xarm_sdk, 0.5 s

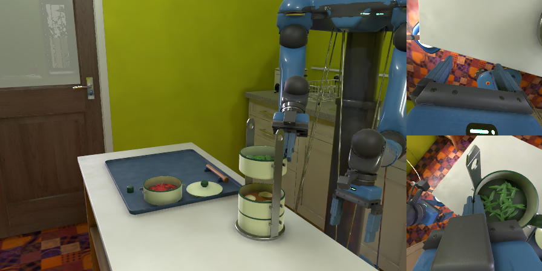R 614 69 230, 64 26 -72, 37 -93 0, 6. L 570 245 61, 16 -1 -99, -32 -95 -4, 94. Base. Camera 1426 502 533, -72 -65 -27, -67 74 0
right.set_servo_cartesian([613.6, 69.3, 229.7, -179.8, -43.8, 21.7])
right.set_gripper_position(51)
left.set_servo_cartesian([570.4, 245.3, 60.6, -177.6, -9.1, -19.0])
left.set_gripper_position(850)
base.move(0.0, 0.0, 0.0)

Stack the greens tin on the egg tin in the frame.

right.set_servo_cartesian([612.5, 68.7, 164.3, -180.3, -43.8, 21.9])
right.set_gripper_position(0)
left.set_servo_cartesian([570.0, 245.3, 60.9, -177.6, -9.2, -19.0])
base.move(0.0, -0.2, 0.0)
